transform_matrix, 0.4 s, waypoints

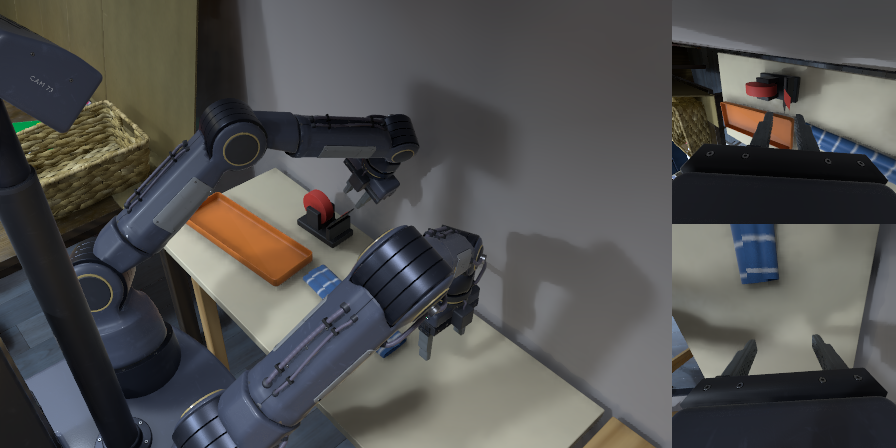R 510 -191 86, 0 0 -100, 100 -1 0, 80. L 596 152 173, -3 49 -87, 4 -87 -49, 31. Base. Camera -105 -652 1011, 48 59 -65, 77 -64 -2
right matrix: 0.006 1.000 0.000 0.510 1.000 -0.006 0.004 -0.191 0.004 0.000 -1.000 0.086; gripper: 0.080
left matrix: 0.999 0.044 -0.026 0.596 0.051 -0.869 0.492 0.152 -0.001 -0.492 -0.870 0.173; gripper: 0.031
base: 0.000 0.000 0.000

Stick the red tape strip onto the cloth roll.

right matrix: 0.007 1.000 -0.001 0.510 1.000 -0.007 0.002 -0.193 0.002 -0.001 -1.000 0.087
left matrix: 0.999 0.042 -0.031 0.606 0.052 -0.789 0.613 0.138 0.001 -0.613 -0.790 0.161
